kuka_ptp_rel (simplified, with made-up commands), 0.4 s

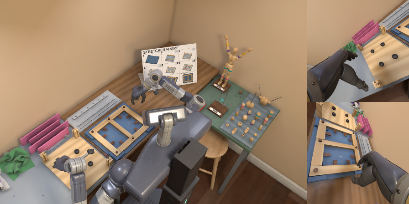R joints 76 72 -68 97 96 -85 -38, 442 -306 121, -1 -2 -100, 56 83 -2, 25, tips 15 19 125, 15 74 125, 6 43 74, -10 41 66, -22 39 60. L joints -100 -66 140 129 76 -112 27, 348 320 203, 0 0 -100, -100 0 0, 96, tips 15 12 123, 21 -106 124, 4 -106 125, -13 -107 122, -28 -104 102. Torso joints 501. Base. Camera -335 659 1571, 37 -54 -76, -76 -64 9

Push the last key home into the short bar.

R: PTP_REL {A1 -0.70, A2 -0.23, A3 0.73, A4 -3.14, A5 1.66, A6 -1.28, A7 -4.69}
L: PTP_REL {A1 -0.04, A2 -0.04, A3 0.01, A4 0.03, A5 0.02, A6 -0.02, A7 0.08}
